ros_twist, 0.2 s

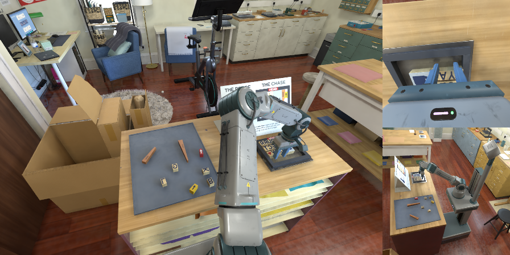R 421 -446 38, 0 1 -100, 1 100 1, 36. Base. Camera 4 126 720, 72 -21 -67, -29 -96 0

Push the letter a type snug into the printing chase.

twist: {linear: {x: -0.006, y: -0.001, z: 0.058}, angular: {x: 0.00, y: 0.00, z: 0.00}}
gripper: {position: 0.036}
cmd_vel: {linear: {x: 0.000, y: 0.000}, angular: {z: 0.00}}
